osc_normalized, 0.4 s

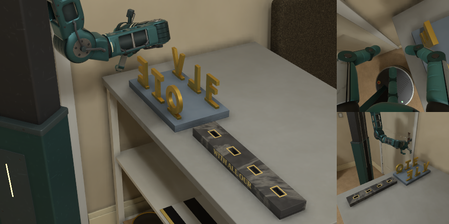R 427 14 172, 37 51 -78, 5 -85 -53, 57, tips 0 -37 152, 32 18 152, -32 18 153. Base. Camera -956 -755 895, 79 34 -51, 39 -92 -1

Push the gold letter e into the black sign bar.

[0.002, 0.000, -0.001, 0.000, 0.000, 0.000, 0.22, 0.000, 0.000, 0.000, 0.000, 0.000, 0.000, 0.000, 0.000, 0.000, 0.400, -0.021, -0.176]
